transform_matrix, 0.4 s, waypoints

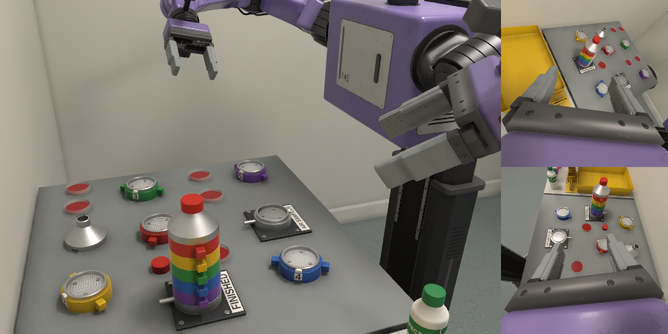R 460 -115 1093, 3 83 -55, 97 10 22, 73. L 366 460 1138, 62 -53 -58, -55 -82 16, 88. Base. Camera 654 843 1331, -28 -86 -43, -95 31 0
right matrix: -0.237 0.971 0.034 0.460 0.545 0.104 0.832 -0.115 0.804 0.216 -0.554 1.093; gripper: 0.073
left matrix: 0.563 -0.547 0.619 0.366 -0.221 -0.822 -0.525 0.460 0.796 0.159 -0.584 1.138; gripper: 0.088
base: 0.000 0.000 0.000

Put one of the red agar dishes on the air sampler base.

right matrix: 0.019 0.996 0.091 0.345 0.868 -0.062 0.493 -0.049 0.496 0.069 -0.865 0.982; gripper: 0.066
left matrix: 0.750 -0.544 0.377 0.463 -0.456 -0.837 -0.302 0.324 0.480 0.055 -0.876 1.109
